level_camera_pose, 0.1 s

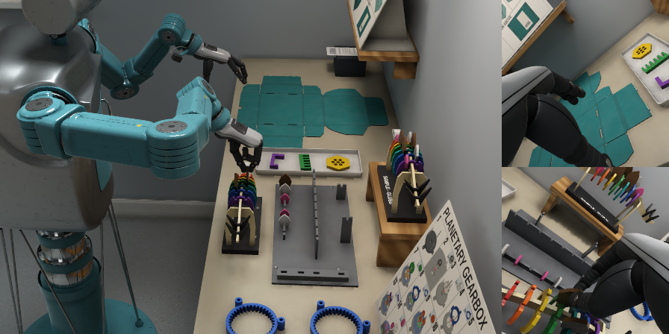R -9 835 1295, 4 100 4, 98 -3 -18, 0, tips 16 38 124, 17 53 125, 6 46 62. L -80 826 1733, 20 98 2, -97 21 -11, 96, tips 15 12 123, 21 -106 124, 4 -106 125. Base. Camera 1013, 0 54 84, 100 0 0
R498709574504600504598497482000t500500500i500500500m500500500 L480707683520598502403521489096t500500500i500500500m500500500 B500500500

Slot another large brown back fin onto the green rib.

R498710574504600504598496482000t502510497i501491496 L480707683520598502403521490096
